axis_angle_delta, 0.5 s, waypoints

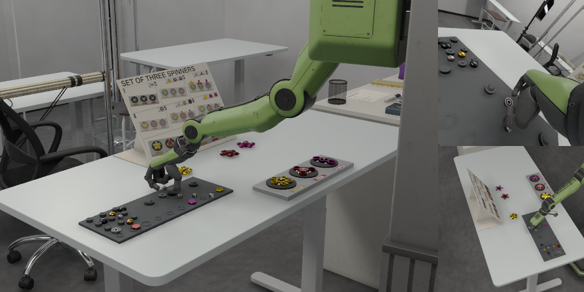R 610 -147 22, 0 0 -100, 100 2 0, 14, tips 17 26 106, 17 68 107, 7 44 74, -10 40 66. Camera -287 1113 668, 47 -82 -32, -87 -50 0

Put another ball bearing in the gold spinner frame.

position: 0.4 0.0 -1.3; gripper: 0.9; thumb: 0.0 0.5 0.0; index: 0.0 -0.4 0.0; middle: 0.0 0.0 0.0; ring: 0.0 0.0 0.0
